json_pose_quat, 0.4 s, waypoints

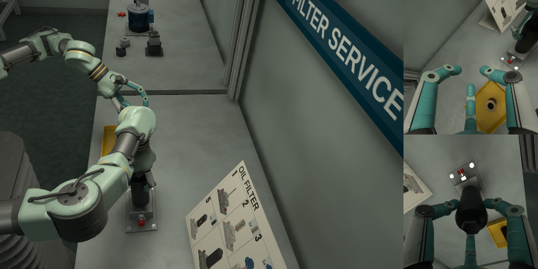R 525 9 151, -1 0 -100, -53 85 1, 51, tips 0 -32 146, 30 18 146, -29 16 146. L 533 227 251, 68 -30 -67, -41 -91 0, 40, tips 0 28 147, 25 -14 147, -24 -14 146. Base. Camera 521 -607 931, 20 70 -68, 98 -19 10
{"right": {"position": [0.525, 0.009, 0.151], "rotation": [0.003, 0.278, -0.961, -0.002], "gripper": 0.051, "thumb": [0.000, -0.032, 0.146], "index": [0.030, 0.018, 0.146], "middle": [-0.029, 0.016, 0.146]}, "left": {"position": [0.533, 0.227, 0.251], "rotation": [0.086, 0.893, -0.190, 0.398], "gripper": 0.040, "thumb": [0.000, 0.028, 0.147], "index": [0.025, -0.014, 0.147], "middle": [-0.024, -0.014, 0.146]}, "base": [0.000, 0.000, 0.000]}

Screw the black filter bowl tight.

{"right": {"position": [0.523, 0.009, 0.152], "rotation": [0.003, -0.234, -0.972, -0.001], "gripper": 0.036, "thumb": [0.000, -0.012, 0.138], "index": [0.003, 0.002, 0.134], "middle": [-0.002, 0.002, 0.134]}, "left": {"gripper": 0.041, "index": [0.026, -0.015, 0.147], "middle": [-0.025, -0.014, 0.146]}}
